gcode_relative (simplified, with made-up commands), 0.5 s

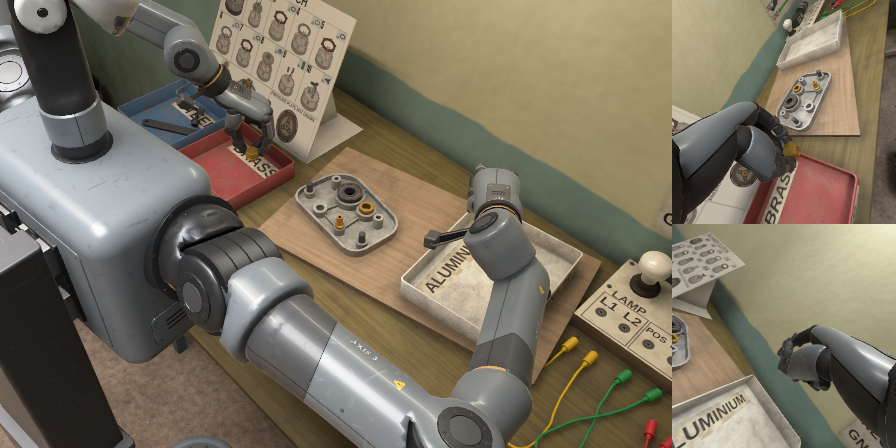R 540 -288 196, 49 19 -85, 73 45 52, 0, tips 38 80 94, 29 110 122, 6 40 70, -13 37 66. L 448 161 126, -1 0 -100, -67 74 1, 12, tips 17 -29 123, 25 -64 125, 6 -53 125, -14 -43 57. Camera -231 -613 969, 54 44 -72, 65 -76 2

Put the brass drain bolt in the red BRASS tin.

T1 G91 G1 X-1.7 Y3.6 Z-1.2 A0.2 B0.2 C-0.3 S0.4
T1 M100 (thumb) -1.1 -1.3 0.7
T1 M100 (index) 0.3 -2.2 0.6
T1 M100 (middle) 0.0 0.6 -4.0
T1 M100 (ring) 0.1 0.8 -4.4
T2 G91 G1 X11.9 Y9.4 Z-2.8 A0.0 B0.0 C-3.2 S0.1
